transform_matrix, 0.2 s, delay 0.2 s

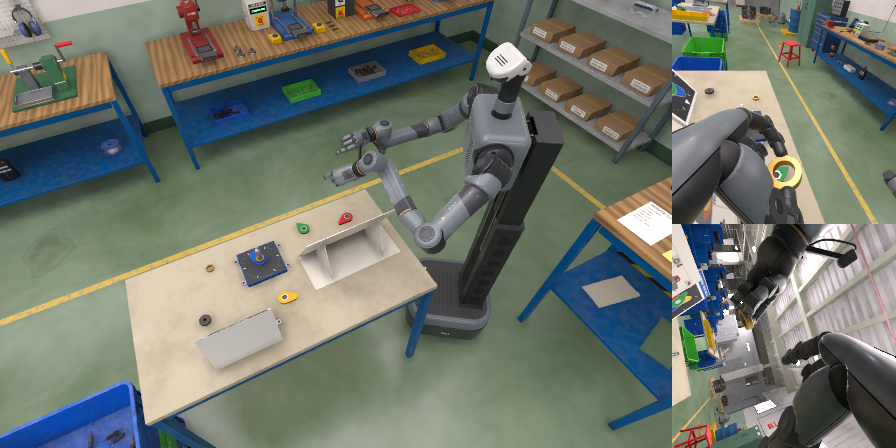R 632 -65 345, 88 23 -41, 11 75 66, 71, tips 17 -13 122, 29 105 124, 6 44 75, -13 40 67. L 627 80 331, 32 -58 -75, -80 -59 11, 19, tips 18 -22 108, 26 -70 109, 6 -45 67, -13 -42 59. Base. Camera 409 1201 1415, 13 -62 -77, -99 -16 -4
right matrix: -0.459 0.111 0.881 0.632 0.624 0.746 0.232 -0.065 -0.632 0.657 -0.412 0.345; gripper: 0.071; thumb: 0.017 -0.013 0.122; index: 0.029 0.105 0.124; middle: 0.006 0.044 0.075; ring: -0.013 0.040 0.067
left matrix: 0.504 -0.801 0.324 0.627 -0.563 -0.589 -0.579 0.080 0.655 0.109 -0.748 0.331; gripper: 0.019; thumb: 0.018 -0.022 0.108; index: 0.026 -0.070 0.109; middle: 0.006 -0.045 0.067; ring: -0.013 -0.042 0.059
base: 0.000 0.000 0.000

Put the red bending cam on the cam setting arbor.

right matrix: -0.365 0.720 0.591 0.630 0.909 0.138 0.393 -0.040 0.201 0.681 -0.705 0.238; index: 0.029 0.105 0.123; middle: 0.006 0.043 0.075; ring: -0.013 0.040 0.068
left matrix: 0.503 -0.801 0.324 0.626 -0.563 -0.588 -0.580 0.080 0.655 0.109 -0.747 0.332; gripper: 0.004; thumb: 0.018 -0.024 0.107; index: 0.025 -0.065 0.107; middle: 0.006 -0.044 0.066; ring: -0.014 -0.042 0.058
